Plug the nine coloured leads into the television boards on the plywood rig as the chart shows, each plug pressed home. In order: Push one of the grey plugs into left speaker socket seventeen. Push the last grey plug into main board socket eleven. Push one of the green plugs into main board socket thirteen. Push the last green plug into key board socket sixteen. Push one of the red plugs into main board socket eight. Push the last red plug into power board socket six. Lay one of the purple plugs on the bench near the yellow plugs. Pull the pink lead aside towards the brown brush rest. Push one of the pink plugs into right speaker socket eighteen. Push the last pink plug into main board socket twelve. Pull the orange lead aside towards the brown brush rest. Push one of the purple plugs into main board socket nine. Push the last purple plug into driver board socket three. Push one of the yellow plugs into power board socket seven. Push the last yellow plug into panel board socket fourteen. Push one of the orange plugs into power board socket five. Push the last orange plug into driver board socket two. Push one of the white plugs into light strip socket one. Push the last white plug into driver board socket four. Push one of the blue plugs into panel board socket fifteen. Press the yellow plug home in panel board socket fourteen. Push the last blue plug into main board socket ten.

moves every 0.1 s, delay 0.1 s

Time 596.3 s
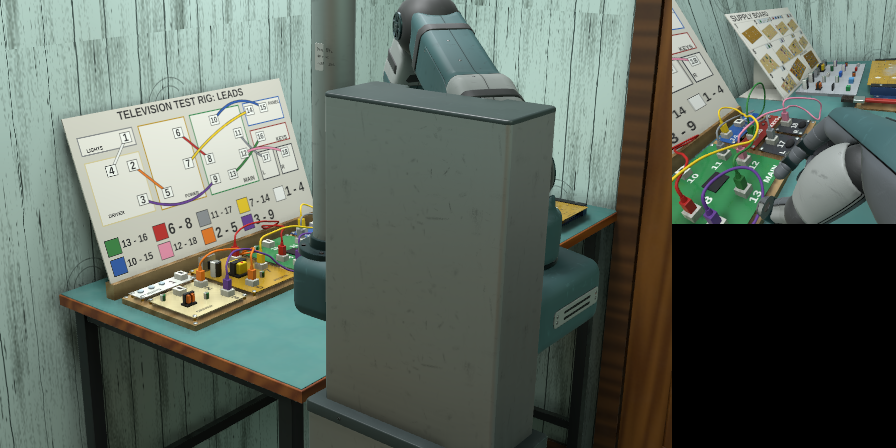C518 R507654692435562544557501582011t515528624i516565626m506544574e535545604

R518533505504505505500
R514533504503504504500
R509521502
hold
hold
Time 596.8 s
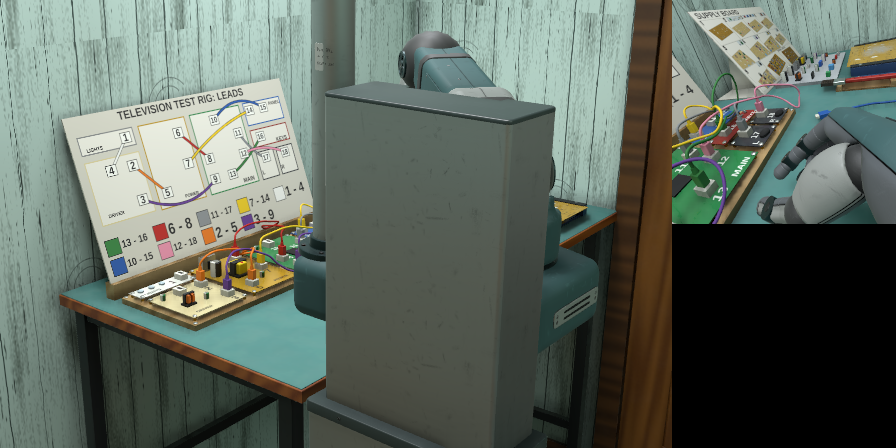C518 R513666694435556551562500579011t515528624i516565626m506544574e537558609

hold
hold
hold
R494510491500499501500
R488520484501498501500
R489524486501498500500
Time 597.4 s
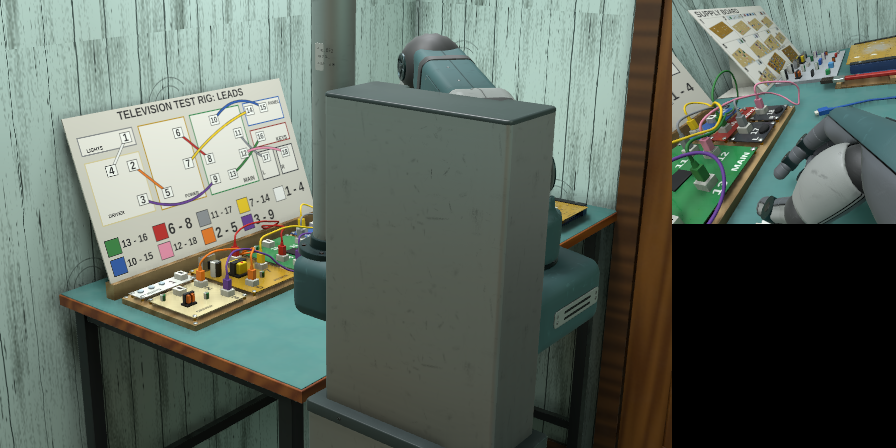C518 R511670691434556550561501580011t515528624i516565626m506544574e536560609

R494520493
R498512497
hold
Rt494498501
Rt493497501
